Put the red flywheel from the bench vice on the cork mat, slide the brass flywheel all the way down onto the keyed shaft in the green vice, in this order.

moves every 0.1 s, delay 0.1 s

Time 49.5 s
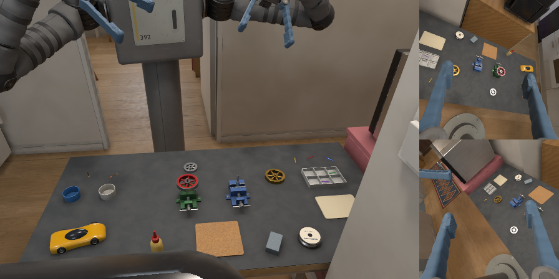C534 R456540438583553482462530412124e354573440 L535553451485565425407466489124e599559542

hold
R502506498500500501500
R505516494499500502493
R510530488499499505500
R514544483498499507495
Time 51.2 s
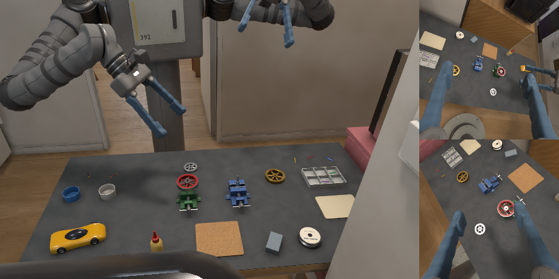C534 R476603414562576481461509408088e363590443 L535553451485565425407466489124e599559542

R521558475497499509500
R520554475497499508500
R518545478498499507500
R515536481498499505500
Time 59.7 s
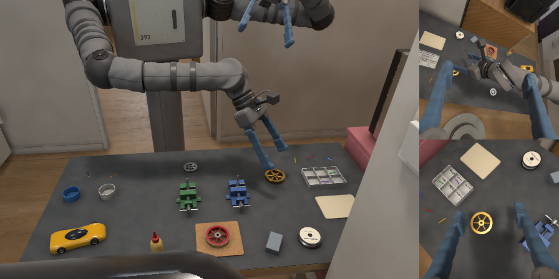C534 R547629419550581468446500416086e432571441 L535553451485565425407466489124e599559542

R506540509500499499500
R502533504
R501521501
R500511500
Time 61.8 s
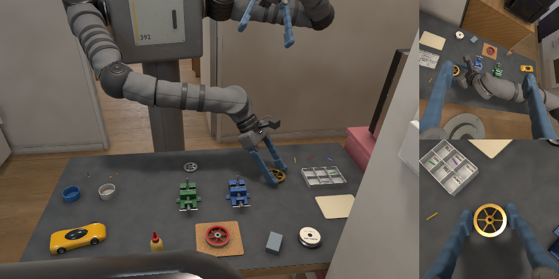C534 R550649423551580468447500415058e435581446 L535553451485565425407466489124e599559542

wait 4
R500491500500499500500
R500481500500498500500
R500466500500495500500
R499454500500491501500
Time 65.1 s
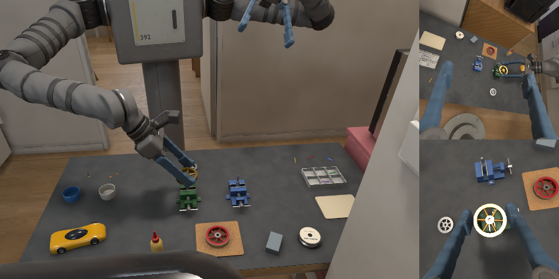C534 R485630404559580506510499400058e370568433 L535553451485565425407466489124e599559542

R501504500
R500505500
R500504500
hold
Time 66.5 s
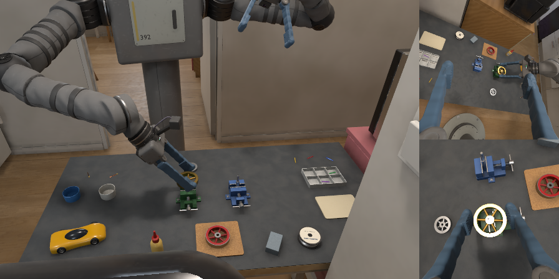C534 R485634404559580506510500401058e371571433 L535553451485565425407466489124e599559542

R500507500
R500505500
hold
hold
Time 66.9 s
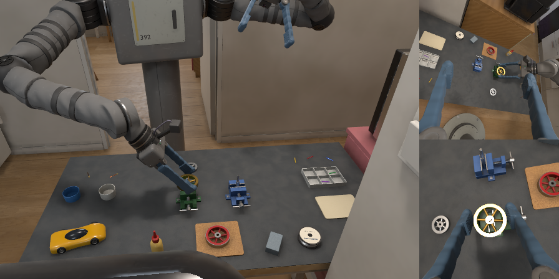C534 R485636404560580506510500401058e371571433 L535553451485565425407466489124e599559542

R500502500501500500528
hold
hold
hold
hold
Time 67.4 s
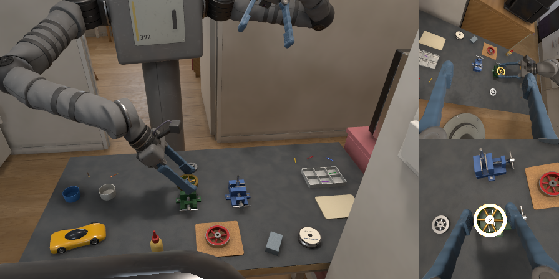C534 R485637404560580506510500401079e371572433 L535553451485565425407466489124e599559542

hold
R500499500
R499492500
R497482500
R494470499
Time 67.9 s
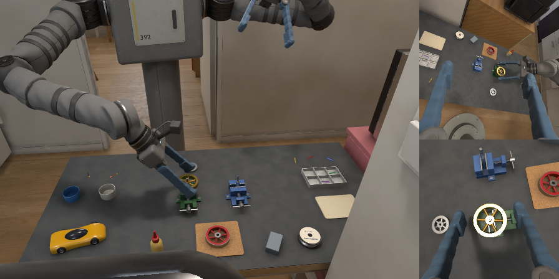C534 R485636404560580506510500401086e371571433 L535553451485565425407466489124e599559542

R490461499
R483455499500500500500
R476451497
R473453498
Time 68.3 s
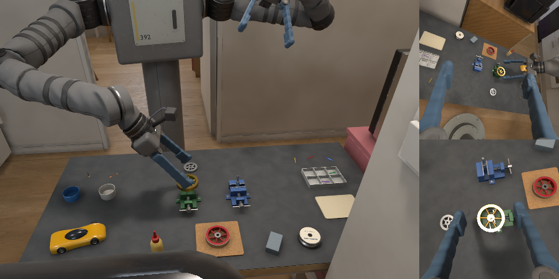C534 R482624403560580506510500400086e366564433 L535553451485565425407466489124e599559542

R473456498
R478465498
R483473498
R490484499
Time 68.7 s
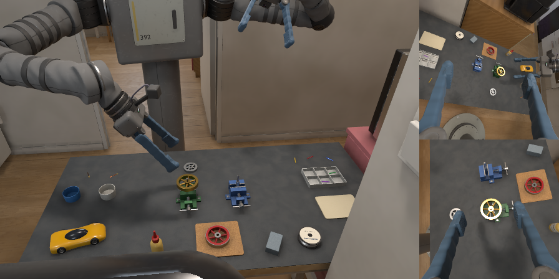C534 R474611403560580506510500400086e359558434 L535553451485565425407466489124e599559542

R495492500
hold
hold
hold
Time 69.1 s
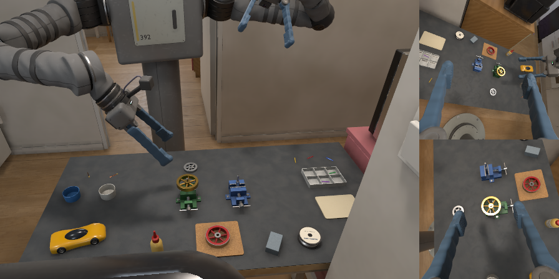C534 R472608403560580506510500401086e358557435 L535553451485565425407466489124e599559542

hold
hold
hold
hold
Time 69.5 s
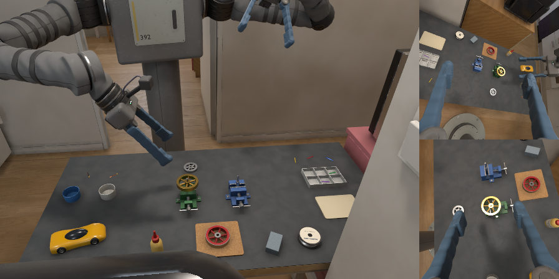C534 R472608403560580506510500401086e358557435 L535553451485565425407466489124e599559542

hold
hold
hold
hold
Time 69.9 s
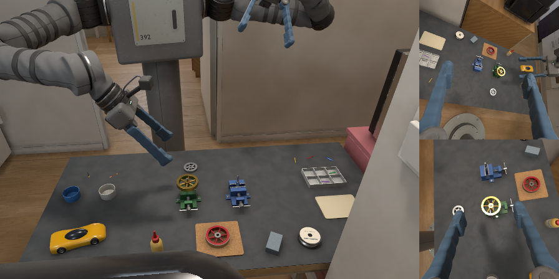C534 R472608402560580506510500401086e358557435 L535553451485565425407466489124e599559542

done
